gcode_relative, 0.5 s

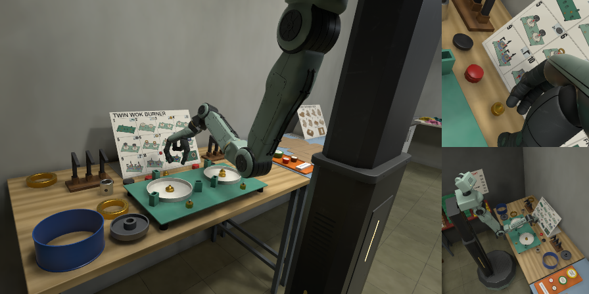R 615 7 86, -1 0 -100, 83 55 -1, 39, tips 20 27 149, 31 85 150, 9 85 149, -13 48 79. Base. Camera -289 588 503, 70 -65 -30, -65 -75 10

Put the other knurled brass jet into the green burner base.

G91 G1 X26.5 Y23.9 Z-14.5 A0.1 B0.0 C19.8 S38.5
